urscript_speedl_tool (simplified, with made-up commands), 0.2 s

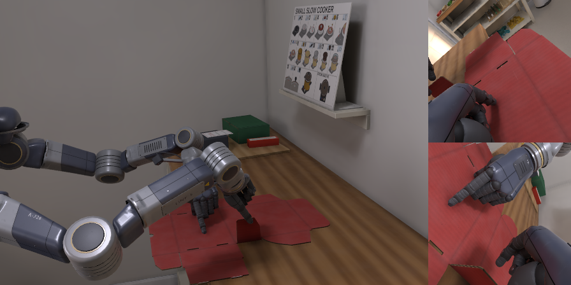R 50 483 1012, 44 89 12, -19 -4 98, 16, tips 15 25 124, 15 70 125, 6 44 74, -10 40 66, -21 39 60. L -77 550 1127, 1 100 -1, -25 1 97, 73, tips 15 14 121, 15 -106 124, 6 -43 75, -10 -40 66, -21 -39 59. Base. Camera 1421, -2 28 96, 100 6 0

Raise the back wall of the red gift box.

right: speedl(in_tool([0.022, -0.008, 0.070, -0.13, -0.08, 0.03]), a=5)
right: rq_move(222)
right: set_thumb([0.000, 0.009, 0.000])
right: set_index([0.001, -0.015, 0.000])
right: set_middle([0.000, 0.000, 0.000])
right: set_ring([0.000, 0.000, 0.000])
right: set_little([0.000, 0.000, 0.000])
left: speedl(in_tool([0.000, 0.000, 0.000, 0.00, 0.00, 0.00]), a=5)
left: rq_move(53)
left: set_thumb([0.000, 0.000, 0.000])
left: set_index([0.005, -0.003, -0.001])
left: set_middle([0.000, 0.000, 0.000])
left: set_ring([0.000, 0.000, 0.000])
left: set_little([0.000, 0.000, 0.000])
set_base([0.000, 0.000, 0.00])
